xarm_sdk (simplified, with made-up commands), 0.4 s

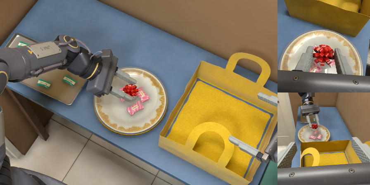R 503 -232 289, 8 93 -37, 99 -1 17, 110. L 476 84 103, 30 -70 -64, -92 -39 0, 41. Camera 98 -222 1124, 34 25 -91, 58 -81 0
right.set_servo_cartesian([502.8, -232.1, 289.3, 154.9, -66.1, 112.4])
right.set_gripper_position(850)
left.set_servo_cartesian([475.6, 83.7, 102.7, -179.7, -49.9, -67.0])
left.set_gripper_position(318)

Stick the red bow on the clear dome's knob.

right.set_servo_cartesian([502.7, -231.9, 289.4, 154.8, -66.1, 112.5])
left.set_servo_cartesian([475.9, 84.1, 100.7, -179.7, -49.9, -67.1])
left.set_gripper_position(411)
